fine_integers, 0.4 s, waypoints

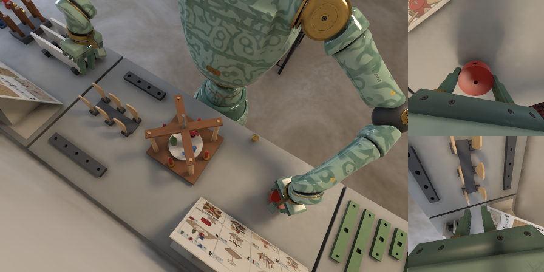R 416 -334 232, 23 -16 -96, 97 7 22, 24. L 390 438 37, 0 0 -100, -66 -75 0, 68. Base. Camera 642 237 832, -36 -18 -92, -54 84 5
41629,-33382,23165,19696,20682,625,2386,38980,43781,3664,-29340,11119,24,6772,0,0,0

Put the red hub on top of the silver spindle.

41611,-33423,23158,19699,20682,633,2387,41247,31284,13981,-29322,11382,-78,5791,2,-18,-1
